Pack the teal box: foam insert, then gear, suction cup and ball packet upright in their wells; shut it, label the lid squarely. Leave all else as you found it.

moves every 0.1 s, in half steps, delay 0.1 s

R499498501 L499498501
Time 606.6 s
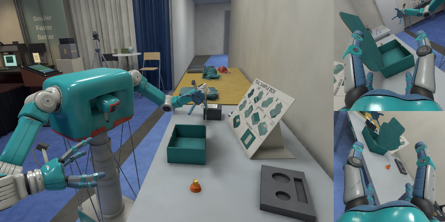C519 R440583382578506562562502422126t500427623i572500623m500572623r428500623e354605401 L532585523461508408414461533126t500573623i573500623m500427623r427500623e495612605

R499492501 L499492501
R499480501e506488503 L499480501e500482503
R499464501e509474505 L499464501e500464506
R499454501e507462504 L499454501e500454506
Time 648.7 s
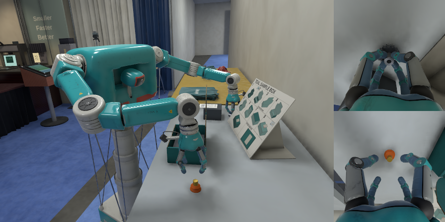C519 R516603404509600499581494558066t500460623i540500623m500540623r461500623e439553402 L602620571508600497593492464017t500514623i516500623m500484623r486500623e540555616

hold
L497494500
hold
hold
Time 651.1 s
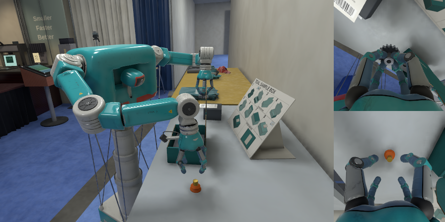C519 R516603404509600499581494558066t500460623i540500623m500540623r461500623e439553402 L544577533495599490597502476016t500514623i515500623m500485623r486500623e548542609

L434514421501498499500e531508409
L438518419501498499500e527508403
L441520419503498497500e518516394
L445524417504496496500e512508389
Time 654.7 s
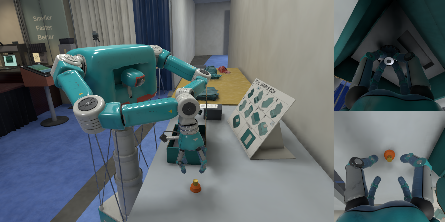C519 R516603404509600499581494558066t500460623i540500623m500540623r461500623e439553402 L520616482506600499598493481016t500514623i515500623m500485623r486500623e544559550

Li480498489m502520489r519498489
Li480498489m502520489r519498489
L499498501t500490495i485499492m502515492r514499492
Lt500497499i495500498m501505498r505500498
Lt500501500i501500500m500499500r499500500
Lt500502500i502500500m500498500r498500500
Lt500503500i503500500m500497500r497500500
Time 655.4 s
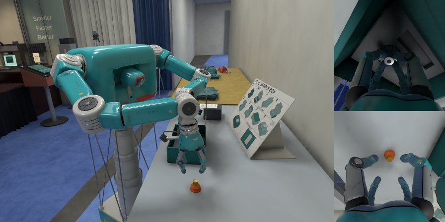C519 R516603404509600499581494558066t500460623i540500623m500540623r461500623e439553402 L520616482506600499598493481020t500516623i517500623m500483623r484500623e544559550

Lt500504500i504500500m500496500r496500500
Lt500510500i509500500m500491500r490500500
hold
Lt500506500
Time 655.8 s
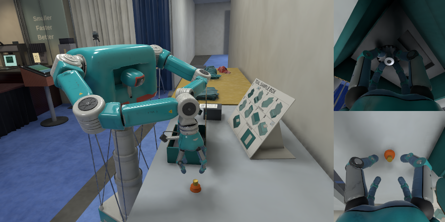C519 R516603404509600499581494558066t500460623i540500623m500540623r461500623e439553402 L520616482506600499598493481037t500526623i525500623m500475623r476500623e544560550

hold
L499498501
hold
R500502500 L499494501
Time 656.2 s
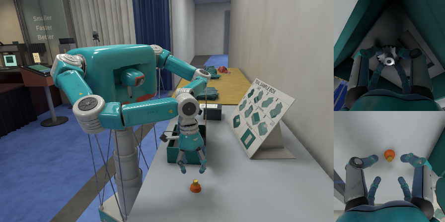C519 R516603404509600499581494558066t500460623i540500623m500540623r461500623e439553402 L520616482506600499598493481040t500527623i527500623m500474623r474500623e544560550

R504530501 L499480501
R507556501499500501500 L497462500
R506556503 L494442500
R504540501 L490428502
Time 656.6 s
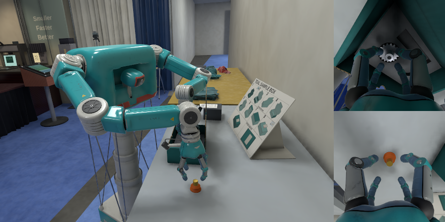C519 R518614404508600498581494558066t500460623i540500623m500540623r461500623e441556405 L519607482506600498598493481040t500527623i527500623m500473623r474500623e546556549

R501534501 L486422503
R500530500 L486426503
R500516500 L492452500
R500502500
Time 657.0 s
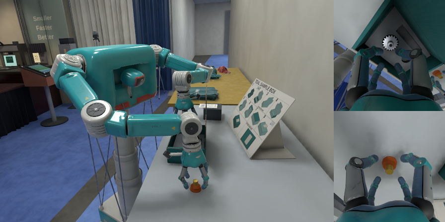C519 R518620404508600498581494558066t500460623i540500623m500540623r461500623e442559408 L517595483507600498598493481040t500527623i527500623m500473623r474500623e548550547

hold
hold
hold
hold
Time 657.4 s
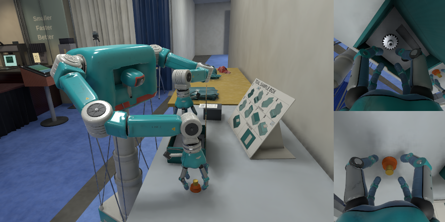C519 R518620404508600498581494558066t500460623i540500623m500540623r461500623e442559408 L517595483506600499598493481040t500527623i527500623m500473623r474500623e547550547

L497500503
hold
L499498501
hold
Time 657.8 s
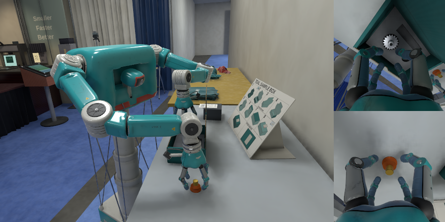C519 R518620404508600498581494558066t500460623i540500623m500540623r461500623e442559408 L516595483506600499598494481040t500527623i527500623m500473623r474500623e547550547

hold
Rt500505500i495500500m500495500r505500500 L506490546504498504500e521478536
L514484591510498509500e534472572
Rt500505500i495500500m500495500r505500500 L519482607510496512500e529482589
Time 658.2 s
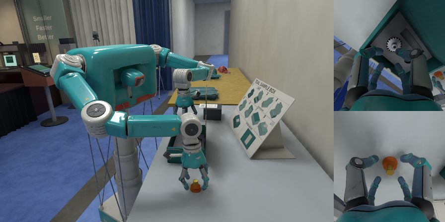C519 R518620404508600498581494558060t500464623i537500623m500537623r464500624e442559408 L518594493503600502598497482040t500527623i527500623m500473623r474500623e551547555

Rt500505500i495500500m500495500r506500500 L520484605513496512500
Rt500505500i495500500m500495500r506500500 L524484604513496509500
Rt500505500i495500500m500495500r506500500 L529484602512496508500
Rt500505500i495500500m500495500r506500500 L534482602512496508500
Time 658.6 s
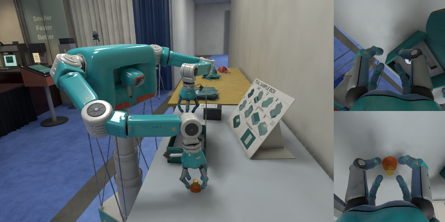C519 R518620404508600498581494558049t500470623i532500623m500532623r470500624e442559408 L524591516495599511599506485040t500527623i527500623m500473623r474500623e555543577

Rt500505500i495500500m500495500r506500500 L536482600512498508500
Rt500505500i495500500m500495500r506500500 L541484597512498505500
Rt500505500i495500500m500495500r506500500 L547486594510496501500
Rt500505500i495500500m500495500r506500500 L551486593510496501500
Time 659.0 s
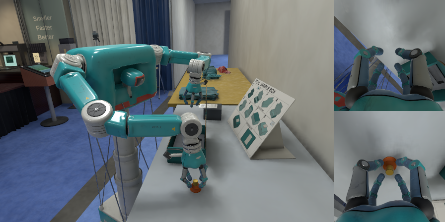C519 R518620404508600498581494558035t500477623i525500623m500525623r477500624e442559408 L535588540492598519599511489040t500527623i527500623m500473623r474500623e553536599

Rt500505500i495500500m500495500r506500500 L555486591508496500500
Rt500505500i495500500m500495500r506500500 L561488588508496497500
Rt500505500i494500500m500494500r506500500 L563488585508498497500
Rt500505500i494500500m500494500r506500500 L569490582508498494500
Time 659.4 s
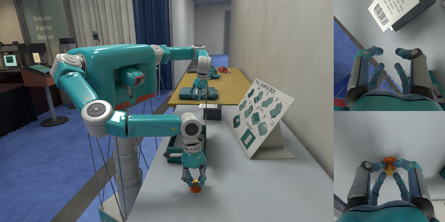C519 R518620404508600498581494558025t500482623i520500623m500520623r483500624e442559408 L547586557492597525599510491040t500527623i527500623m500473623r474500623e546526616

Rt500505500i494500500m500494500r506500499 L573492577507496490500
Rt500505500i494500500m500494500r507500499 L577494573505496488500
Rt500505500i494500500m500494500r506500500 L581494569504498487500
Rt500500499i499500499m500494499r501500499 L585496561502498483500
